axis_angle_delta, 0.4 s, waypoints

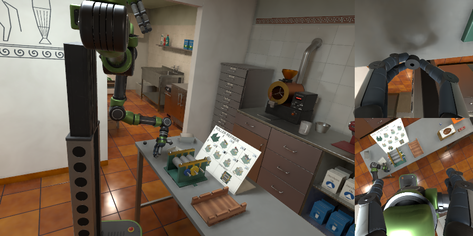R 180 -247 1694, 43 0 -90, -2 -100 -1, 126, tips 0 -75 146, 12 74 147, -12 74 147. L 305 188 888, -28 -3 -96, 9 -100 0, 20, tips 0 18 144, 12 -18 146, -12 -20 146. Base. Camera 163 -1134 1666, 18 92 -34, 98 -16 10

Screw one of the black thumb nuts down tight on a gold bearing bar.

right position: -0.1 0.0 0.0
left position: -1.0 -8.8 5.2; rotation: -0.01 0.01 1.00 9.0; gripper: 0.5; thumb: 0.0 -2.1 -0.9; index: 0.0 1.9 -0.7; middle: 0.0 2.0 -0.8
base: 0.0 0.0 0.0
